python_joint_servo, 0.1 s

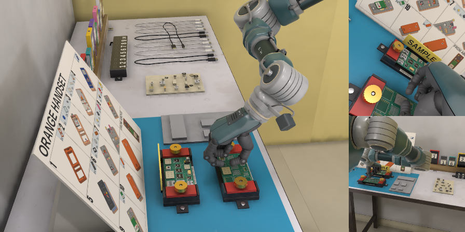R joints 55 22 -89 110 18 -90 91, 466 55 36, 1 0 -100, 100 -6 1, 2, tips 17 34 107, 19 60 108, 7 43 74, -10 39 64, -21 39 59. Torso joints 706. Base. Camera 631 740 616, -7 -84 -54, -100 9 -2
arm.servo_j([0.963, 0.379, -1.549, 1.913, 0.310, -1.577, 1.591])
arm.gripper.move(0.002)
arm.move_thumb(0.017, 0.034, 0.107)
arm.move_index(0.019, 0.060, 0.108)
arm.move_middle(0.007, 0.043, 0.074)
arm.move_ring(-0.010, 0.039, 0.064)
arm.move_little(-0.021, 0.039, 0.059)
torso.move(0.706)
base.move(0.000, 0.000, 0.000)

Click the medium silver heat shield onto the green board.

arm.servo_j([0.963, 0.379, -1.549, 1.911, 0.312, -1.577, 1.589])
arm.gripper.move(0.004)
arm.move_thumb(0.017, 0.034, 0.106)
arm.move_index(0.019, 0.061, 0.108)
arm.move_middle(0.007, 0.044, 0.073)
arm.move_ring(-0.010, 0.040, 0.066)
